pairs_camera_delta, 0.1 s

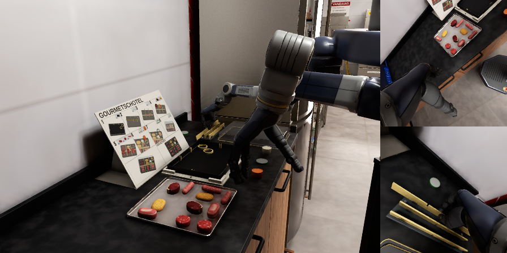R 93 4 1641, 1 95 32, -90 -13 42, 0, tips 15 40 123, 23 53 125, 6 53 125, -10 41 59, -20 38 54. L 159 90 631, 34 94 10, 78 -22 -58, 96, tips 15 12 123, 21 -106 124, 4 -106 125, -13 -107 122, -28 -104 102. Base. Camera 549, -3 -95 -31

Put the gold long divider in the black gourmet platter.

R: position x=-1 y=-13 z=-4 thumb thumb_x=+2 thumb_y=+16 thumb_z=-6 index index_x=-1 index_y=-6 index_z=-3 middle middle_x=+0 middle_y=-7 middle_z=-4 ring ring_x=+1 ring_y=+0 ring_z=+0 little little_x=+1 little_y=+0 little_z=+0 | base forward=+0 left=+0 turn_left=+0.0
